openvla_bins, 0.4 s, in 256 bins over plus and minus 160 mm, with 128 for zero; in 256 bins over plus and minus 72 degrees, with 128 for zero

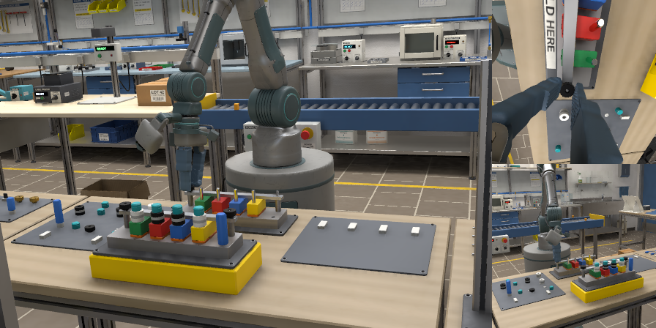R -151 56 1479, -2 99 13, -55 10 -83, 22. Base. Camera 496, -6 -97 -25

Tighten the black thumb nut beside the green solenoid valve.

127 128 128 129 138 131 37 128 128 128
